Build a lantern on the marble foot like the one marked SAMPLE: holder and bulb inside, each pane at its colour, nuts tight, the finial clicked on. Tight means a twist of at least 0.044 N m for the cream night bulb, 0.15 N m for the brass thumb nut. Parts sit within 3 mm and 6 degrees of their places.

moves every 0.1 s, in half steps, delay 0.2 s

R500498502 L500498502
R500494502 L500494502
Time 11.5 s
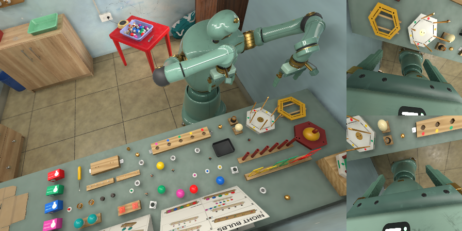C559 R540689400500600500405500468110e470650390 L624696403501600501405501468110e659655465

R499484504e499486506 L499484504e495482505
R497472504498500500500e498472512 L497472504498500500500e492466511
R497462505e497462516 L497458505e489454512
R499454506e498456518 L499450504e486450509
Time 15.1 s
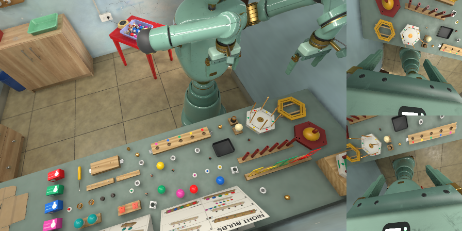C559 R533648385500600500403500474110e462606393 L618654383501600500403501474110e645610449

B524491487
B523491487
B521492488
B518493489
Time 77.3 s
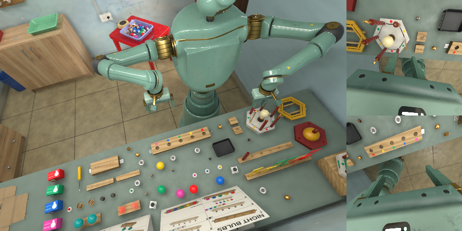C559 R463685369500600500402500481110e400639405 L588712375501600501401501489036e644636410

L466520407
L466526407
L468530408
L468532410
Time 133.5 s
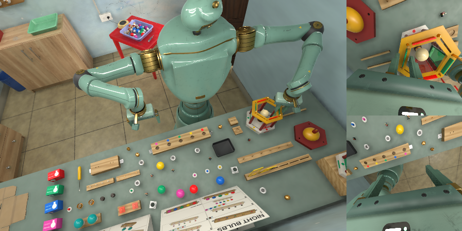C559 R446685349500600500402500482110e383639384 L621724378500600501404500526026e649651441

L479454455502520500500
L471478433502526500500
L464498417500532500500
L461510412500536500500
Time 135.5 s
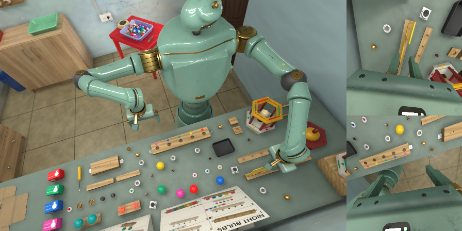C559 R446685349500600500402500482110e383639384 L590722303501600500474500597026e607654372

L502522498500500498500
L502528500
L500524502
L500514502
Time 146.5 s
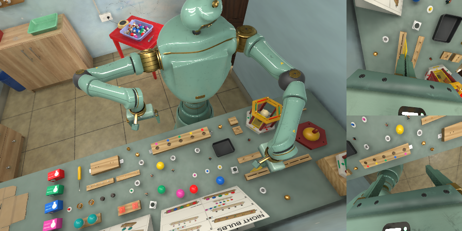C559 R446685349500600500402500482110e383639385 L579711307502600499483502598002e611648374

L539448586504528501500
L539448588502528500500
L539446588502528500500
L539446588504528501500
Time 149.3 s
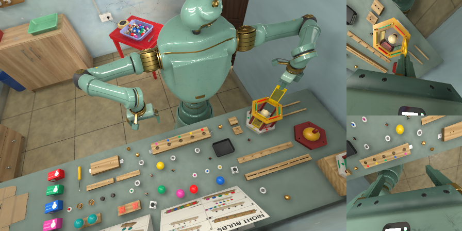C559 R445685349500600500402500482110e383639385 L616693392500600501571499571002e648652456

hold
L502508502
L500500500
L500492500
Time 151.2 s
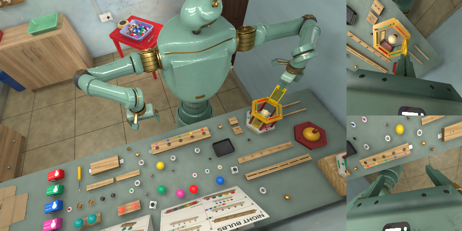C559 R445685349500600500402500482110e383639385 L616693392500600501571500571002e648652456

hold
hold
hold
L502500498
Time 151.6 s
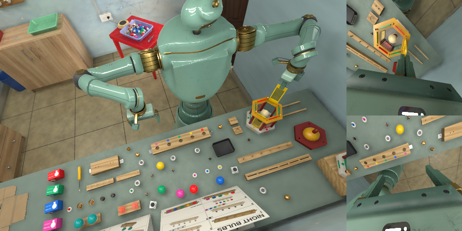C559 R446685349500600500402500482110e383639385 L616692392500600500571500571002e648652456

L505502497
L504508499
L502514500
L500510500e500508502
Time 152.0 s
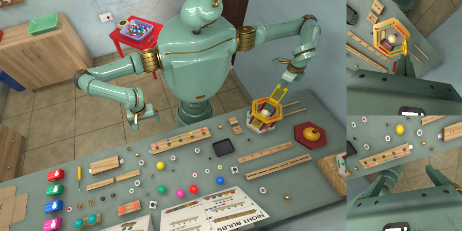C559 R446685349500600500402500482110e383639385 L617692392500600500571500571002e648652456

Le500506500
hold
hold
L500536502
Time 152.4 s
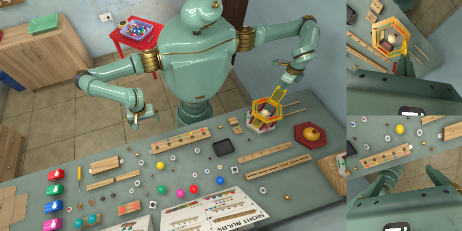C559 R446685349500600500402500482110e383640384 L617694392500600500571500571002e648653456

L500572500
L500584498
L500584500
L500584502
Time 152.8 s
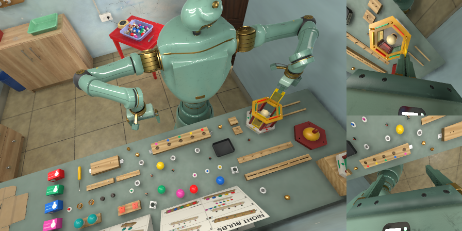C559 R446685349500600500402500482110e383640384 L617704392500600501571499571002e648654457

L500580500
L500558500
L500532500
hold
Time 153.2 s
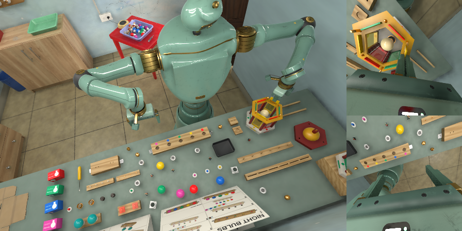C559 R446685349500600500402500482110e383640384 L617722392500600501571499571002e648654455

L502502500
hold
hold
L500502500500500500538
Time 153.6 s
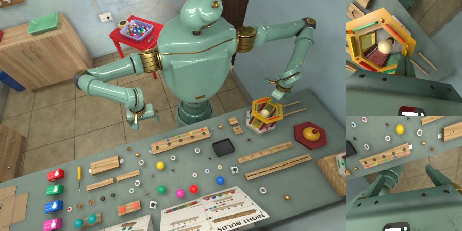C559 R445685349500600500402500482110e383640384 L617725392500600500571500571002e648654455

hold
hold
hold
L500494502
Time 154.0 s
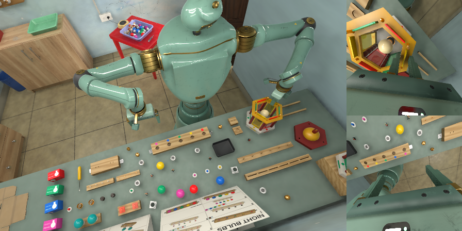C559 R446685349500600500402500482110e383640384 L617725392500600500571500571040e648654455

L500466502
L502440498500498500500
L517438487500488500500
L534452476500476500500
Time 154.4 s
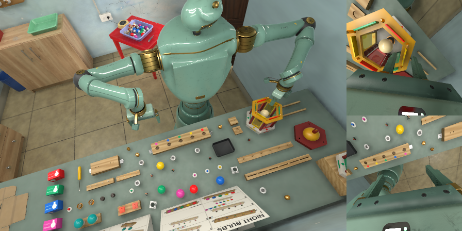C559 R446685349500600500402500482110e383640384 L617720392500600500570500571040e648654457

L546476467500468500500
L551496460500464500500
L551504460500464500500
L553508460500464498500
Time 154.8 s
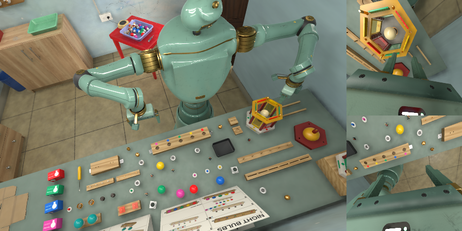C559 R446685349500600500402500482110e383640384 L625712386500600500556500583040e648653454

L553512460500462498500
L554520458500462500500
L553528460498464500500
L553536460498464498500
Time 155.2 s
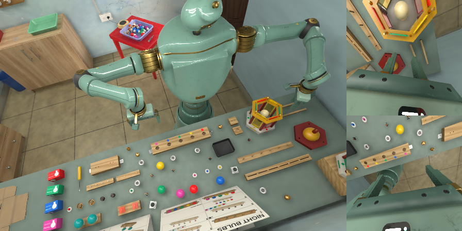C559 R446685349500600500402500482110e383640384 L635714378500600501533499594040e649652449

L553538460498464498500
L554540458498462500500
L554540458500462500500
L553540460500464498500e494500450
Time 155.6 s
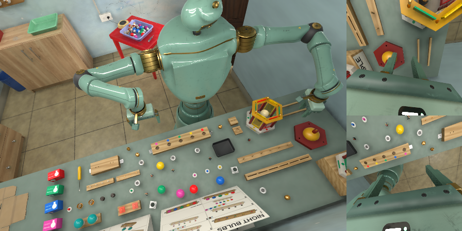C559 R446685349500600500402500482110e383640384 L647721369501600501506499600040e649653440

L553540460498464498500
L554540458498462498500
L553542460498462500500
L551538464498466500500
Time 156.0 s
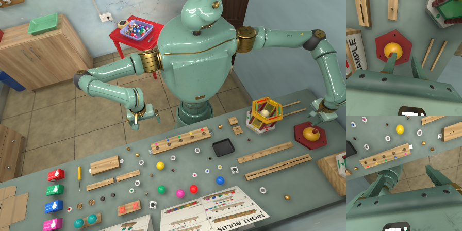C559 R446685349500600500402500482110e383640384 L661731359500600501474499597040e647655424

L531522478498480498500
L510506492
L502500500498498498500
hold
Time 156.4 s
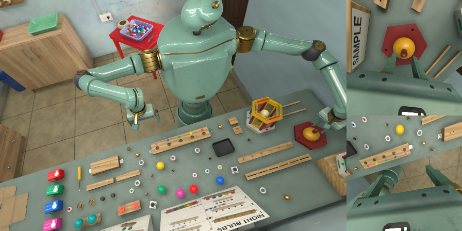C559 R446685348500600500402500482110e383640384 L669738353500600501455499589040e645657416

hold
hold
hold
L500518502
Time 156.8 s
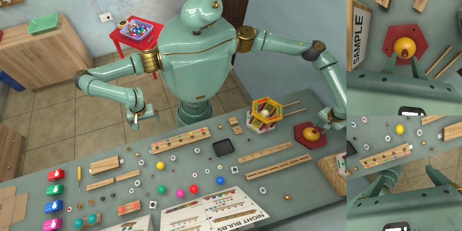C559 R446685349500600500402500482110e383640384 L669738353501600501455500589040e645657416

L501538504
L502544502
L500540500
L500522500
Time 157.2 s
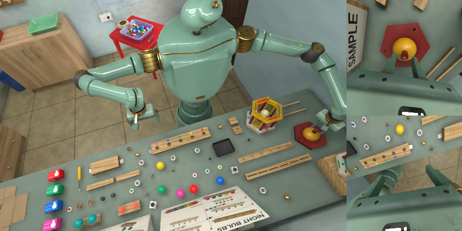C559 R446685349500600500402500482110e383640384 L670744353501600501455500589040e644660415

hold
L498500500500500500500
hold
L500498500500500500460
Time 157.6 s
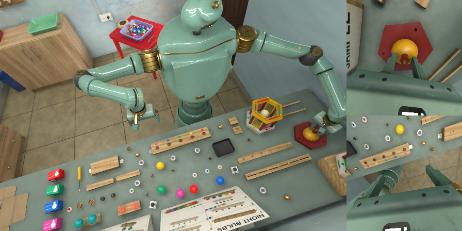C559 R446685349500600500402500482110e383640384 L670747353501600501455500589040e643662414

hold
hold
hold
L500492500
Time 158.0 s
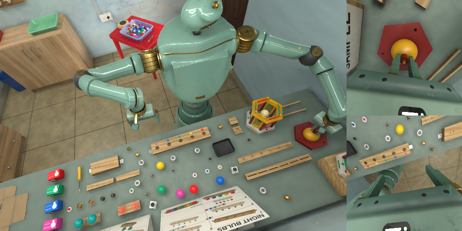C559 R446685349500600500402500482110e383640384 L670747353501600501455500589021e643662414

L500454500
L500414502
L495396505e514454530
L488396508e512458531
L468404516e512464541
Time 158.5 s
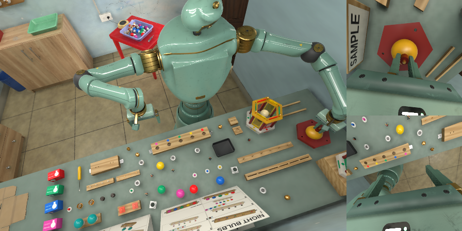C559 R446685349500600500402500482110e383640384 L669735353501600500455500589021e646655419

L448410526
L436416534
L429422534
L425428535
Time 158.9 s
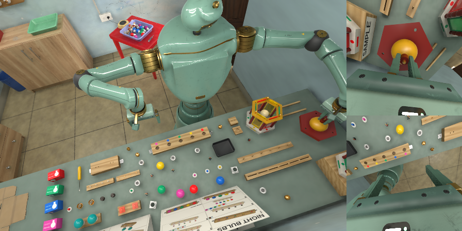C559 R446685349500600500402500482110e383639384 L661715357502600500455501589021e648649429

L421436537
L411460543
L403484545
L400494547
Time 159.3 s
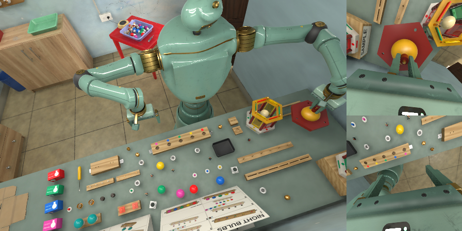C559 R446685349500600500402500482110e383639384 L644700364502600500455501589021e649648438

L398496548
L398496548
L403498545
L418514538
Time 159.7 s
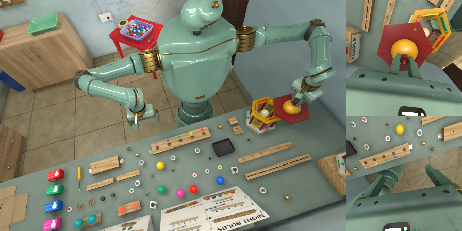C559 R446685349500600500402500482110e383639384 L625699373502600500455501589021e649648441

L441528529
L468520516
L489506506
hold
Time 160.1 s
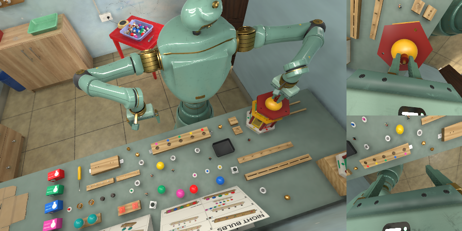C559 R446685349500600500402500482110e383639384 L607702381501600500455500589021e649648440

hold
L500502500
L500508498
L500512500
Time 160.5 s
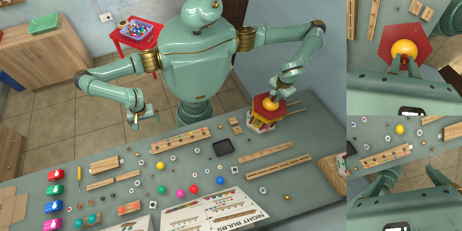C559 R446685349500600500402500482110e383639384 L606703381501600501455500589021e649649439

L500514502
L500508502
hold
hold
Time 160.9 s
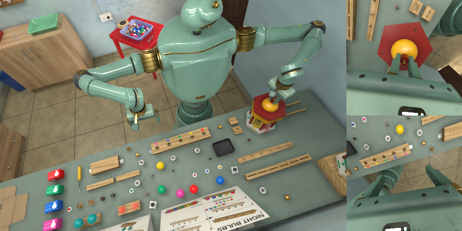C559 R446685349500600500402500482110e383639384 L606706381501600501455500589021e649649439

L500512500
L500524500
L500524500
L500522502
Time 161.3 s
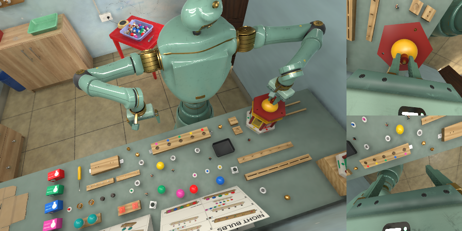C559 R446685349500600500402500482110e383639384 L606708381501600501455500589021e649650439

L500512502
hold
hold
hold
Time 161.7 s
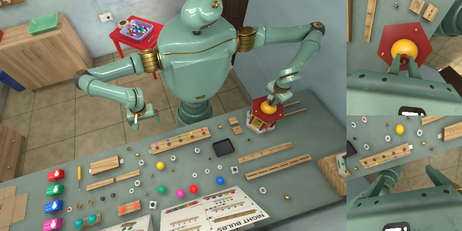C559 R446685349500600500402500482110e383639384 L606711381501600501455500589021e649650439

L500504500500500500523
hold
hold
hold
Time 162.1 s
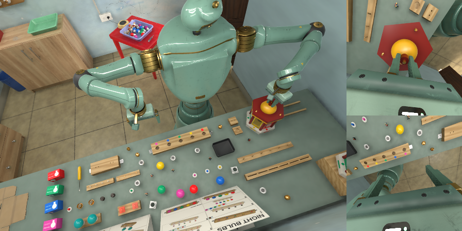C559 R446685349500600500402500482110e383639384 L606712381501600501455500589043e649650438

L500480502
L500448502
Re502500500 L490436500500494500500e499476494
L473446494500482500500
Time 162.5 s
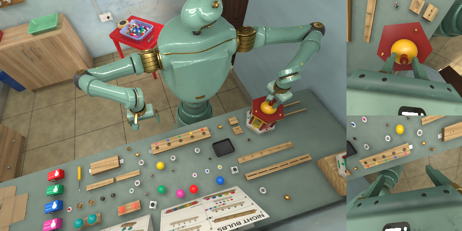C559 R446685349500600500402500482110e383639384 L606709381501600501455500589044e649650439

L459466491500470500500
L451490490502464500500
L447506489500464500500
L447516489500464502500
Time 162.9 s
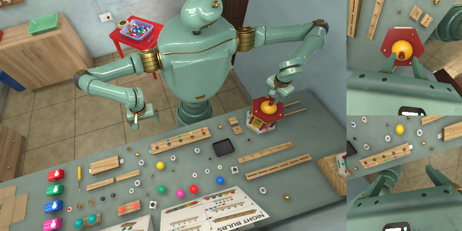C559 R446685349500600500402500482110e383639384 L599699380501600500441500580044e648644431

L447522489500462502500
L447526489500462502500
L447530489500462502500
L447532489500462502500
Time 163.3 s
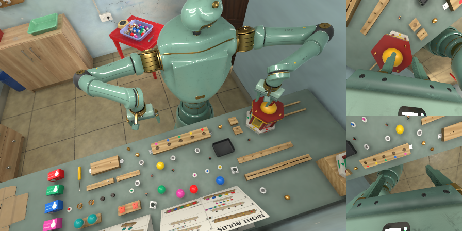C559 R446685349500600500402500482110e383639384 L588703377501600501420500560044e645641418

L447540489500462502500
L445550489500462502500
L445562489498462500500
L447576489498462500500
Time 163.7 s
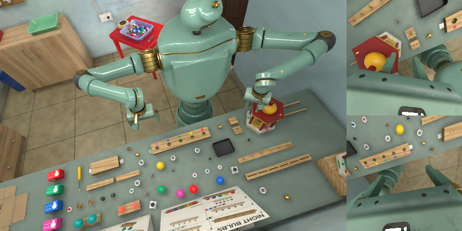C559 R446685349500600500402500482110e383639384 L576711374501600501406501535044e638641403

L448584487500462502500
L447584489500464502500
L447584489498464502500
L447584489498462502500
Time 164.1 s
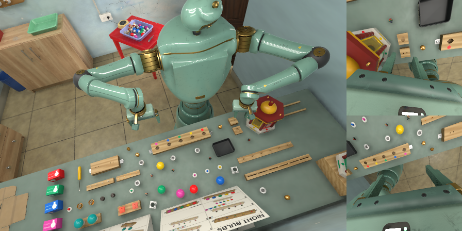C559 R446685349500600500402500482110e383639384 L564729371502600501400501506044e628650388

L459566491498470502500
L482530496
L498506500500498502500
hold
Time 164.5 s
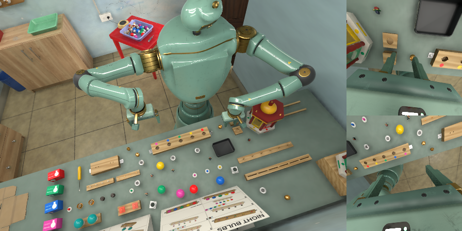C559 R445685349500600500402500482110e383639384 L555744369502600501402502482044e619659380

L500500500
B498497500
B491491500
B484485499
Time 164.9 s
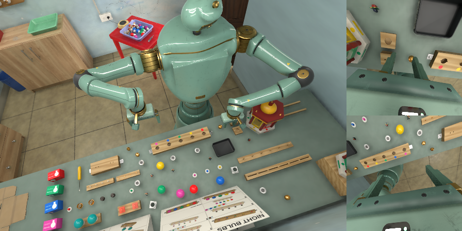C559 R446685349500600500402500482110e382639385 L555744369501600501402501482044e619659381

B481481499
B482482499
B488489500
hold
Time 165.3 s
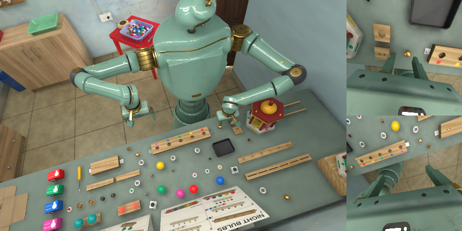C559 R437685355500600500402500482110e374639391 L546744375501600501402501483044e610659387

hold
hold
hold
hold
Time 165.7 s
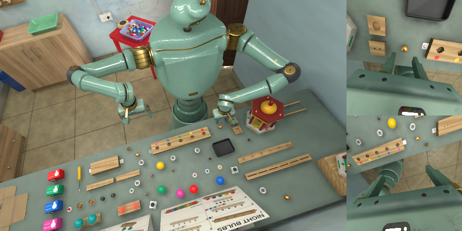C559 R436685356500600500402500482110e373639392 L545744376501600501402501483044e609659388

hold
hold
L500524498
L500548498
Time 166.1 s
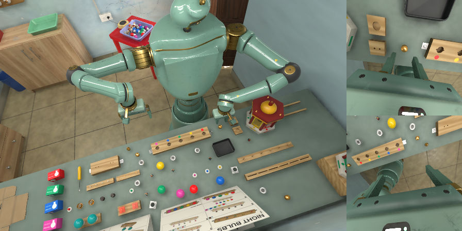C559 R435685356500600500402500482110e373639392 L545744376501600501402501483044e609659388

L500552498
L500548498
L502542498
L500536500
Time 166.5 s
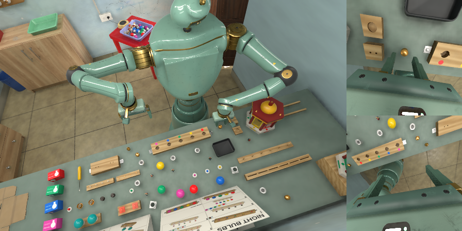C559 R435685356500600500402500482110e373639392 L545754376501600501401501483044e607667388

L500520502
hold
L500500500
L500500500
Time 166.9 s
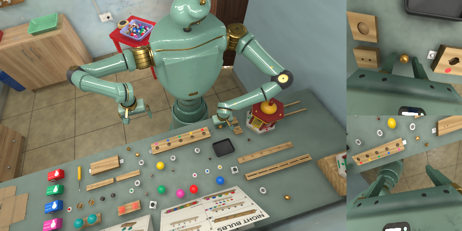C559 R435685356500600500402500482110e373639392 L545760376501600501401501483044e607670388

L500500500500498500460
L500498500500498500460
L500498500500500500461
hold
L504494501
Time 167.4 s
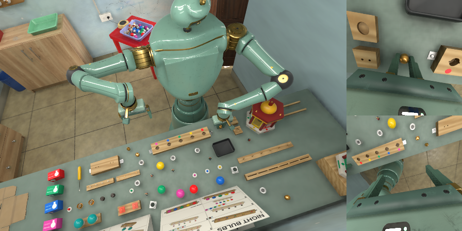C559 R435685356500600500402500482110e373639392 L545760375501600501402501482023e607670388

L525462499500490500500
L548428496500480500500
L558416496500476500500
L558412496500474500500
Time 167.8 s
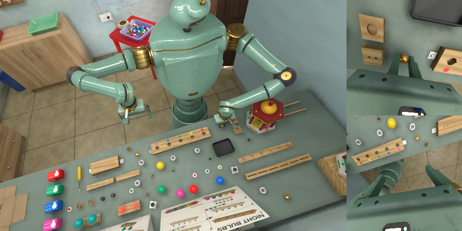C559 R435685356500600500402500482110e373639392 L550752375501600501403501475023e612664391

L558414496500474500500
L558414494500476498500
L558414494502476498500
L558412496502474500500
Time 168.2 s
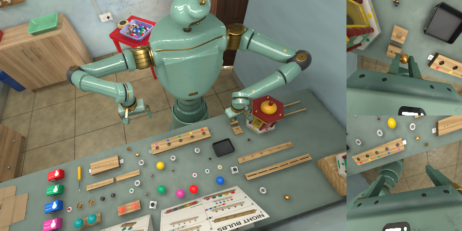C559 R435685356500600500402500482110e373639392 L563733374500600500410500457023e624651402

L560412496500474500500
L562416495500474498500
L569428494502470498500
L577442492502466498500
